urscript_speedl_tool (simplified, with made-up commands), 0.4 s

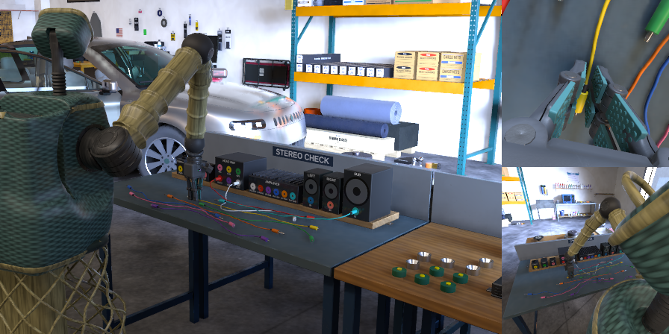R -231 693 2491, 0 100 0, -64 0 -77, 11. Camera 711, 0 22 98, 100 -1 0

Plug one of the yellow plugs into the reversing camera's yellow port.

speedl(in_tool([-0.030, -0.010, -0.046, 0.00, -0.01, 0.18]), a=5)
rq_move(255)
